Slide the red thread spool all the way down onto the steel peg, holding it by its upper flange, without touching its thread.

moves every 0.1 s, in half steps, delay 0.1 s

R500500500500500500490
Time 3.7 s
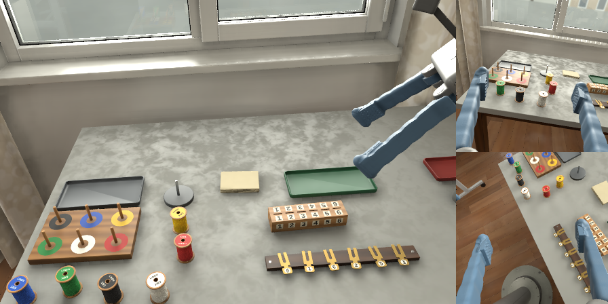C536 R541576358433573511525509596124e647566392 L449612303487507599599504513124e489609161

R487512505
R468530516502498502481
R443552527504498503500
R425568536505498505473
R412580541505496507500
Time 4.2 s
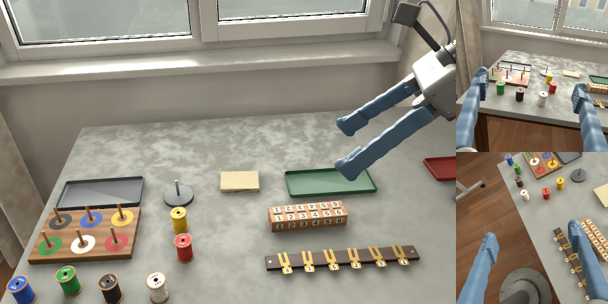C536 R534583361432572511524508597096e643571393 L449612303487507599599504513124e489609161

R405588544505496507491
R403592545505496507500
R401594545507496507491
R401594545507496507500
R403594545507498507491
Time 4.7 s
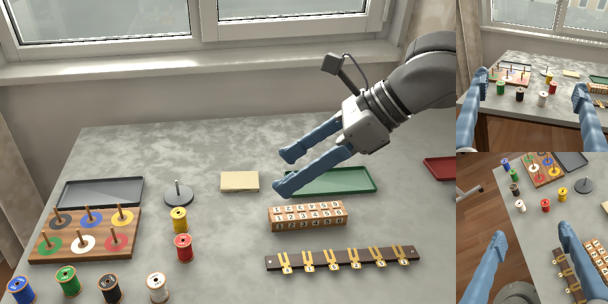C536 R514602370428569511521506598078e633585392 L449612303487507599599504513124e489609161

R401594545506498509500
R403596545506498509491
R403598543507496507500
R403598543507496507500
R404598541507496507500
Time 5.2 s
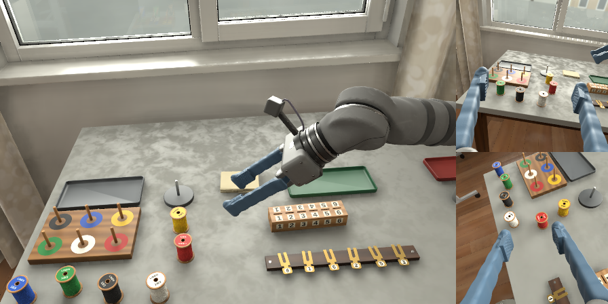C536 R491624380425565511517503598060e622598389 L449612303487507599599504513124e489609161

R406600540507498507500
R415596536507498507500
R425588529507498507500
R440576522505498507500
R454562515
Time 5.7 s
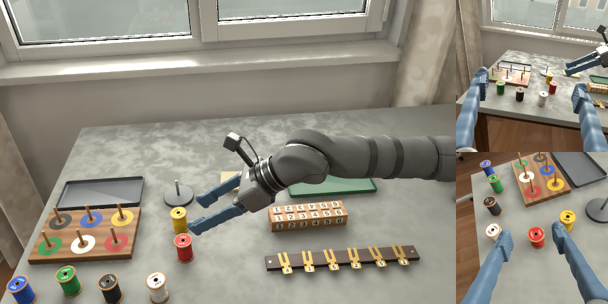C536 R475642386422561512515500599060e610609382 L449612303487507599599504513124e489609161

R469544510
hold
hold
hold
hold
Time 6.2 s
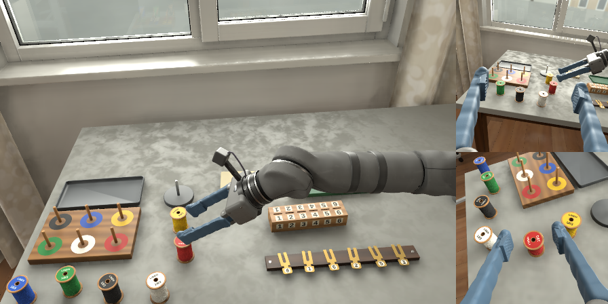C536 R472646387421560512515500599060e607612380 L449612303487507599599504513124e489609161

R494520499
R488540498500500498500
R482556498
R480558500500500498500
R484550501
R488540500
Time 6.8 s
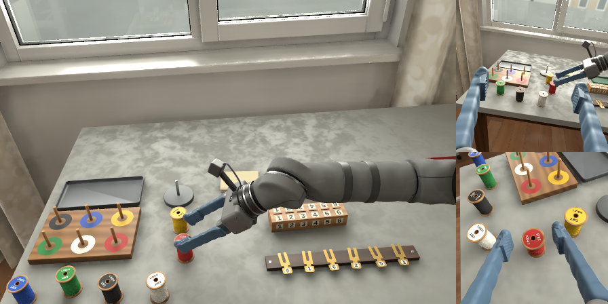C536 R469655387422561512515500599060e603616376 L449612303487507599599504513124e489609161

R494524501
hold
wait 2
R500500500500500500473
hold
hold
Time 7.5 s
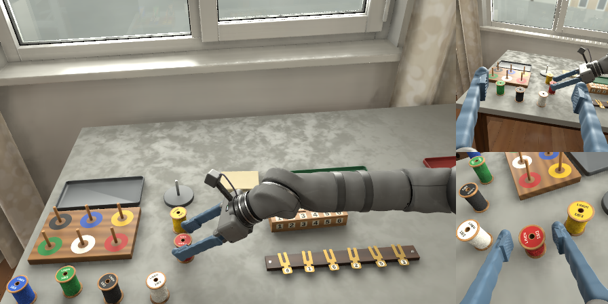C536 R468659387422561512515500599060e602617375 L449612303487507599599504513124e489609161

hold
hold
hold
R500496500
R500480500500506500500
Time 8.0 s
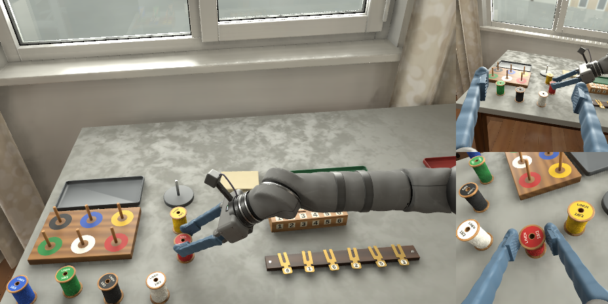C536 R468659387422561512515500599039e602617375 L449612303487507599599504513124e489609161

R500460502500510500494
R499434504500516500500
R498416510500522500500
R496406530500528500500
R491408553500530500500e470448518
